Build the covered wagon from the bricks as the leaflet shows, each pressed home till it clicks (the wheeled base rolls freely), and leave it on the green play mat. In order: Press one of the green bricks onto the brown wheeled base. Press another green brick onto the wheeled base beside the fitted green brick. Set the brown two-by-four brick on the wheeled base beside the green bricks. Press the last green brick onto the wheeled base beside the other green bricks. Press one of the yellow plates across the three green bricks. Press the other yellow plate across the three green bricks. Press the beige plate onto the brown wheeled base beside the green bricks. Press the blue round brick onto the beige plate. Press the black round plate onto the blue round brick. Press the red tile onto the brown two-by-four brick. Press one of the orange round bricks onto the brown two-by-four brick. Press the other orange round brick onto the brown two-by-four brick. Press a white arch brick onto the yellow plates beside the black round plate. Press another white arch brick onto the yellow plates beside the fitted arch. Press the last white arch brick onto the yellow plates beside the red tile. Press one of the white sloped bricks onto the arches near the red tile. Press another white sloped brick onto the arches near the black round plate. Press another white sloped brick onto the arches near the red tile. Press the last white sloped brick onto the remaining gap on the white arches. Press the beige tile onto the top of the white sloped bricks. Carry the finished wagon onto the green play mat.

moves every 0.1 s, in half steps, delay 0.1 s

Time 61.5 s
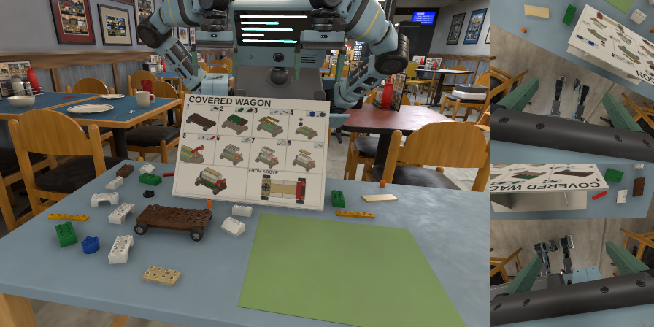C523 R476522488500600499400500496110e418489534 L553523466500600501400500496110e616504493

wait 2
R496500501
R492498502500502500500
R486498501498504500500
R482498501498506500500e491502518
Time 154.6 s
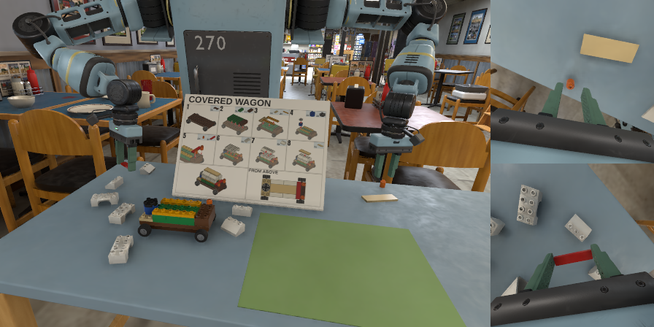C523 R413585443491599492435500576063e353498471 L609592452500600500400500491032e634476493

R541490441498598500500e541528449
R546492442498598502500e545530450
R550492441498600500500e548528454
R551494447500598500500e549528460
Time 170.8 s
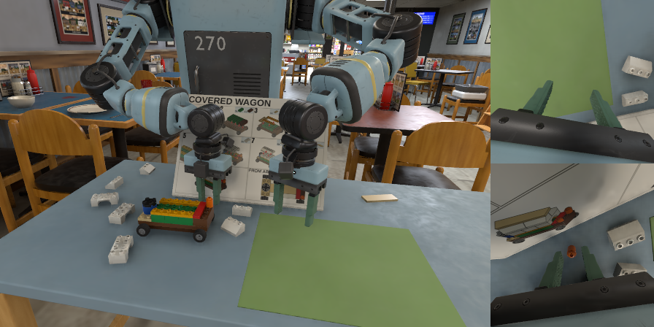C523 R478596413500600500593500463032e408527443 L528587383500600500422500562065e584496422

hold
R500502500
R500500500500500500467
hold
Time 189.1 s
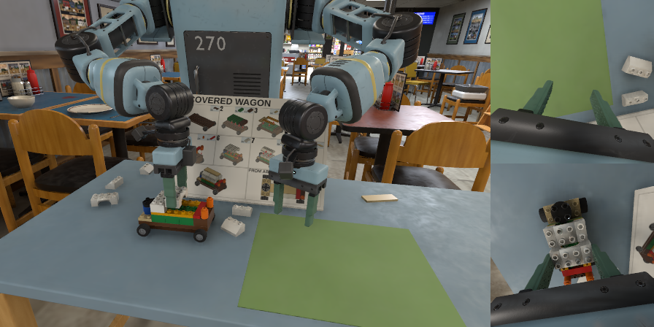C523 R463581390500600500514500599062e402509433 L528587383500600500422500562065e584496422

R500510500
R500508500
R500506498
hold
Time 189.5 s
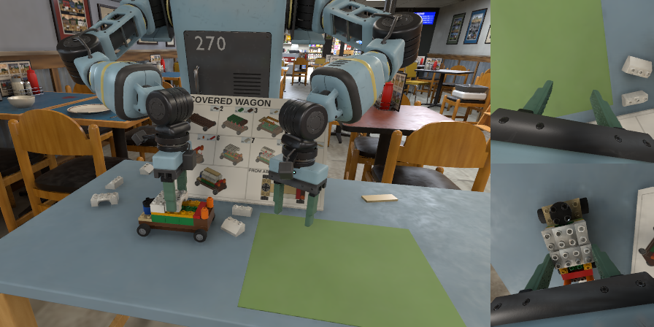C523 R463583390500600500514500599062e402510434 L528587383500600500422500562065e584496422

R497504496
R497504496
R498504498500502500500
R500504500
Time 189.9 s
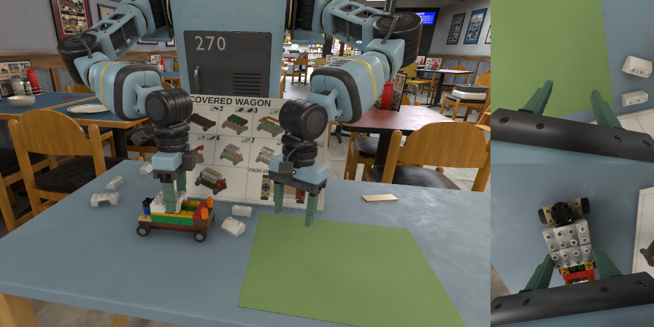C523 R463583389500600500514500599062e403510434 L528588383500600500422500562065e584496422

R500508502
R500516502
R500524502
R500528502
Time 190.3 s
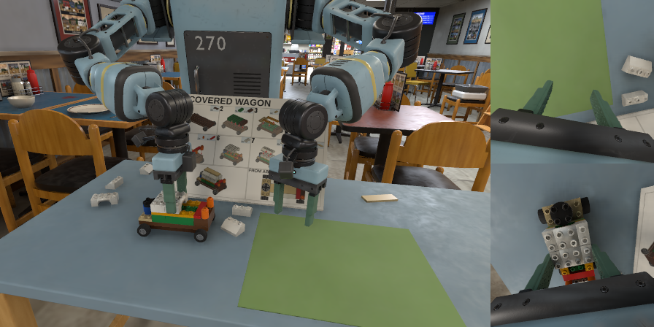C523 R463584389501600500514500599062e403510434 L528587383500600500422500562065e584496422

R498528502
hold
hold
hold
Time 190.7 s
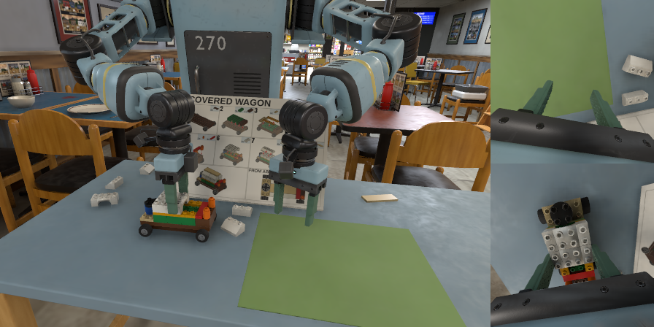C523 R464584389501600500514500599062e404511434 L528588383500600500422500562065e584496422

R492516502
R492504502502500500517
R494502501
R498502500500500500500
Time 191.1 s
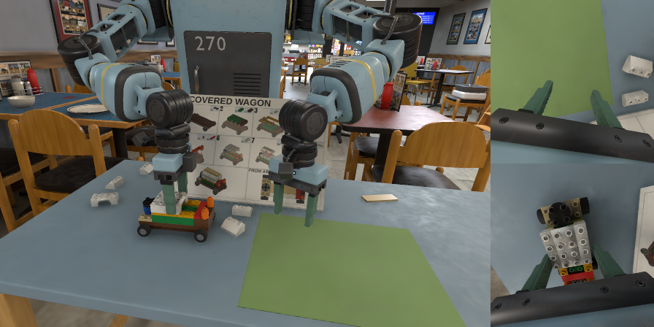C523 R463584389501600500514500599076e403511434 L528588383500600500422500562065e584496422

hold
hold
R500490500
R500478500
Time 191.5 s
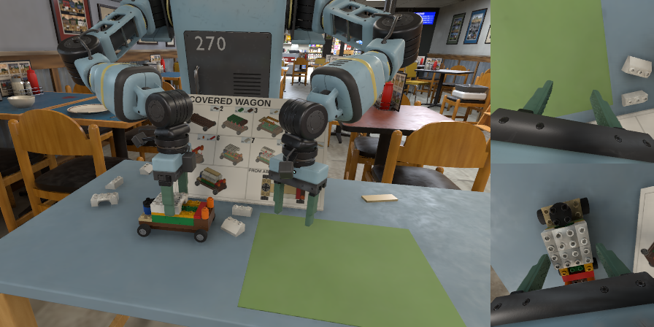C523 R463584390501600500514500599079e403511434 L528587382500600500422500562065e584496422

R500468500
R494468503500502500500
R470476514500516500500
R442486528500534500500
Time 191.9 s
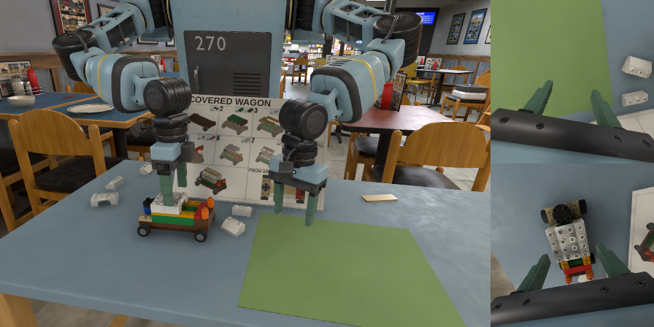C523 R462577390501600500516500599079e401508433 L528587382500600500422500562065e584496422

R412500542502550500500
R394508551502560500500
R387516557502564500500
R389522556500564502500
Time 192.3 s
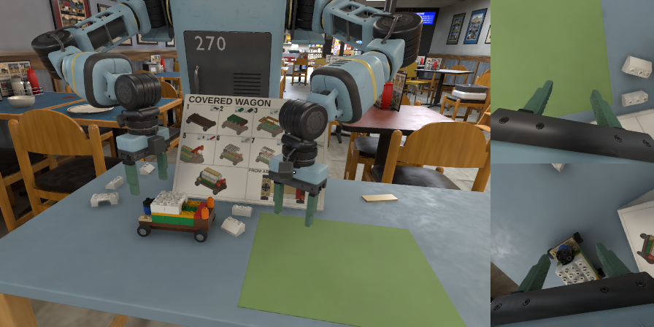C523 R439578401501600500557500582079e378508445 L528587382500600500422500562065e584496422

R391532556500566502500e419496575
R396536551500564500500
R405538547502558500500
R418538540502550500500
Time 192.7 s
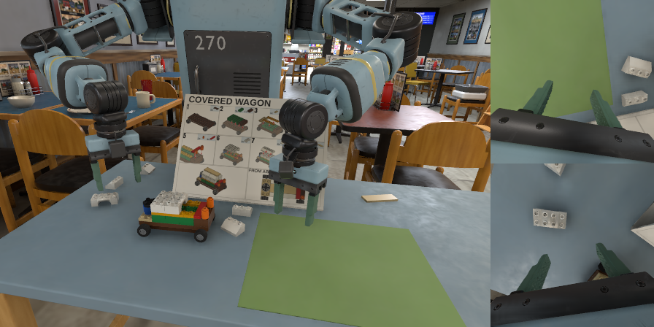C523 R419584411500600499585500552079e365508458 L528587382500600500422500562065e584495422

R440532528500538500500
R461524520500526502500
R480514510500514502500
R494504503500504500500
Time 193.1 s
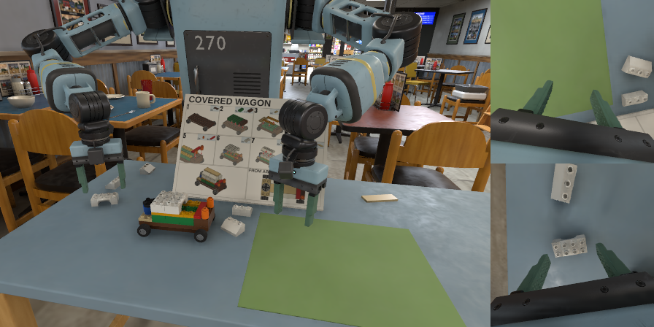C523 R408590417500600500596500528079e358508469 L528587383500600500422500562065e584496422

hold
hold
R500520498500502500500
R499536496500504500500
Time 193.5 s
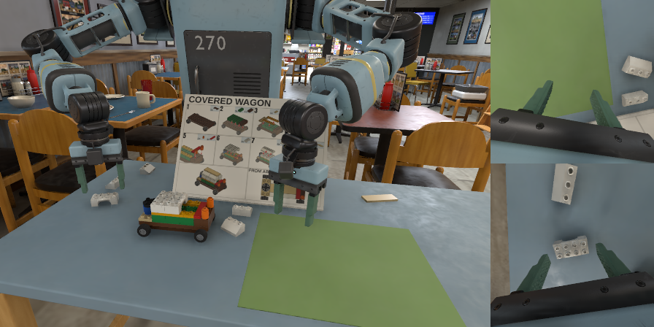C523 R407592416500600499596500527079e358508469 L528587383500600500422500562065e584496422

R500538498
R500526498500502500500
R500520500
R500512500
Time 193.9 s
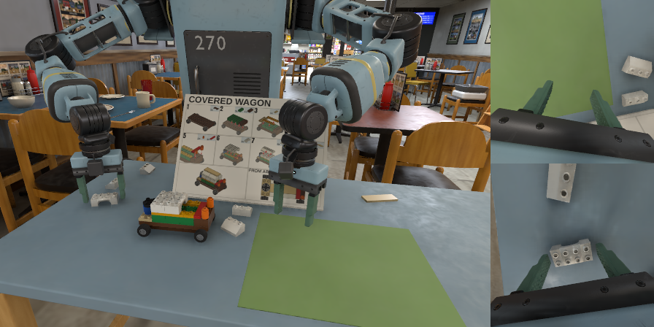C523 R407598416500600500597500525079e360511468 L528587383500600500422500562065e584496422

R500506500
hold
hold
R500500500500500500472
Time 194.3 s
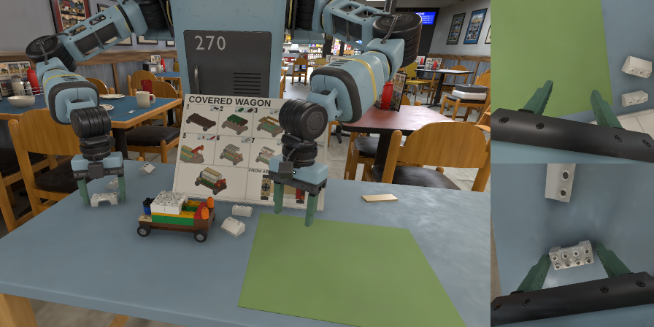C523 R407599416500600500597500526079e361512468 L528587383500600500422500562065e584496422

hold
hold
hold
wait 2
R500484500
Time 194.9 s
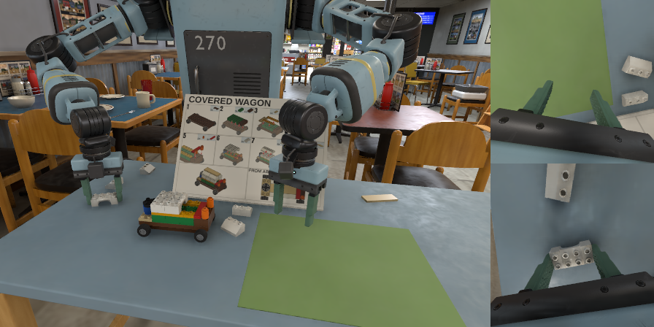C523 R407599416500600500597500526063e361512468 L528587383500600500422500562065e584496422

R504470497500498500500
R520456490500486500500
R544450483500472500500
R570444470500458500500e527488448
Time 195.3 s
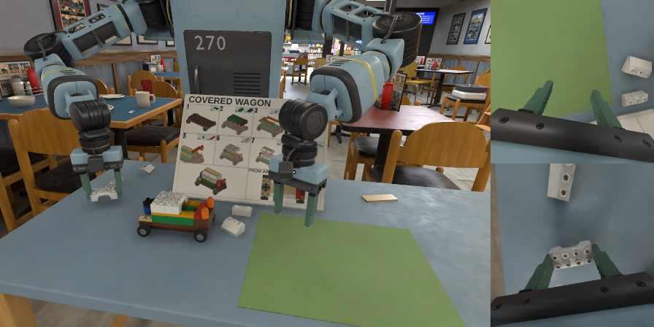C523 R410592415500600500595500532063e361509466 L528587383500600500422500562065e584496422

R588444462502448500500
R600450458500446500500
R607460455500446500500
R609472454500446500500
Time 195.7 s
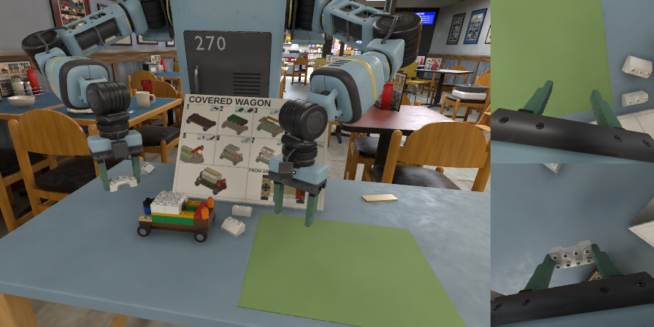C523 R430581407500600500576500565063e372508451 L528587382500600500422500562065e584496422

R613476451500444500500
R613484451498446500500
R611490454498446500500
R600498458500452500500
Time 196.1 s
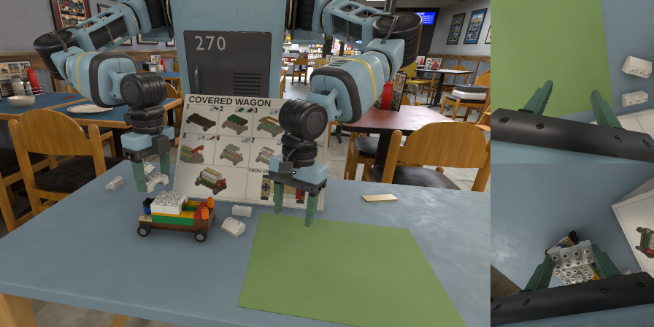C523 R451576397500600500548500587063e388508439 L528587383500600500422500562065e584496422

R586500463500458498500
R568502472498468498500
R545500481498478500500
R524500489500488500500
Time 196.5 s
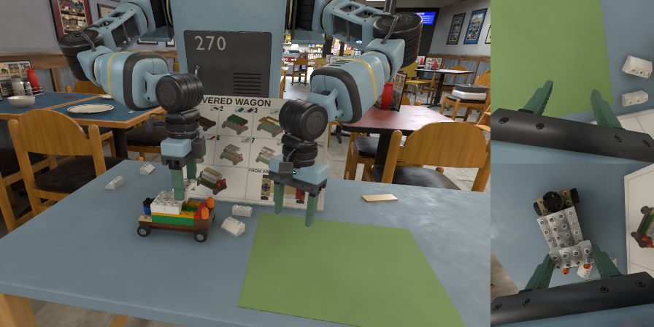C523 R470576390500600500519500598063e406507431 L528588382500600500422500562065e584496422

hold
hold
hold
hold
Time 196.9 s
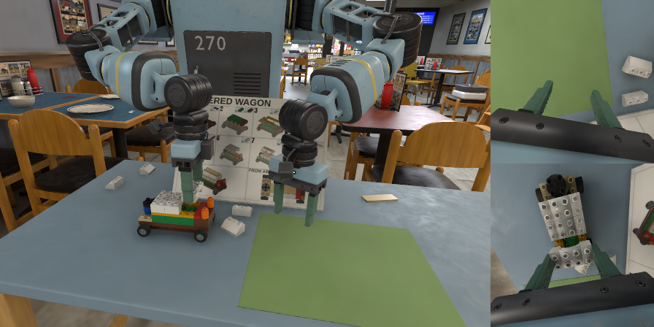C523 R473576388500600500514500599063e410507431 L528587383500600500422500562065e584496422

R496512503
R493522503
R492526502
R494522499
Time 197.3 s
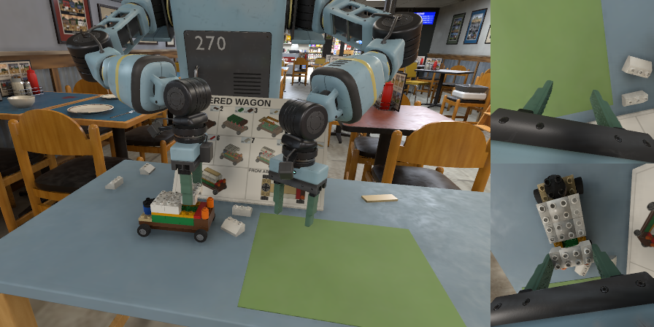C523 R472579389500600500514500599063e410508431 L528588383500600500422500562065e584496422

R496520501
R498516500
R498510500
R500506500
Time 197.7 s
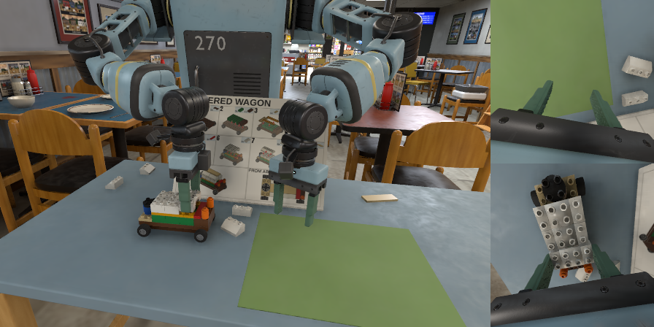C523 R471583389500600500514500599063e410510432 L528587383500600500422500562065e584496422

R500504498
R500504498
R499504496
hold
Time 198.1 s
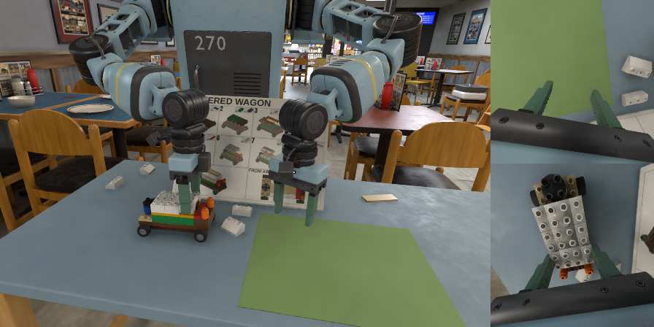C523 R471583389500600500514500599063e410510432 L528587383500600500422500562065e584496422

hold
R500506500
R500510502
R500516502
